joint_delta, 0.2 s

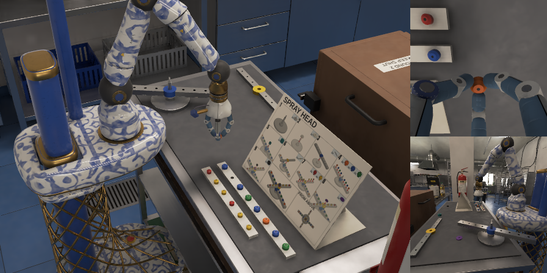R joints 5 16 -26 129 11 36 -99, 360 -164 105, 1 -1 -100, 50 87 -1, 16, tips 0 -16 146, 13 7 147, -15 9 147. Torso joints 578. Base. Camera -296 -1446 1206, 34 72 -61, 90 -43 0

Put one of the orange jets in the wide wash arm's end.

R421459512527471511609485t500506497i493495497m508496496 B500500500
